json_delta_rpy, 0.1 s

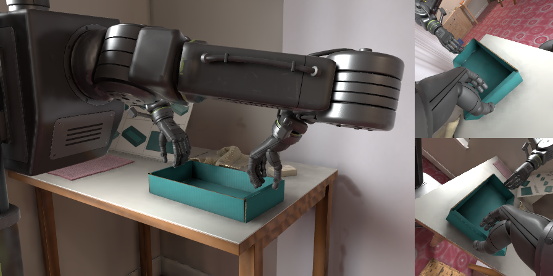R 412 -271 809, -1 -10 -99, 11 99 -10, 32, tips 12 17 104, 18 62 106, 3 62 105, -11 62 102, -23 63 91. L 453 33 811, 1 8 -100, 18 98 9, 32, tips 12 -17 104, 17 -62 105, 4 -62 105, -11 -62 102, -23 -63 91. Base. Camera -332 -597 1082, 82 53 -20, 54 -84 -1

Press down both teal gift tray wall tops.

{"right": {"position": {"x": 0.2, "y": -3.1, "z": 1.1}, "rotation": {"roll": 1.2, "pitch": -0.2, "yaw": 0.0}}, "left": {"position": {"x": 0.0, "y": 2.3, "z": 1.2}, "rotation": {"roll": -0.7, "pitch": -0.2, "yaw": 0.6}}}
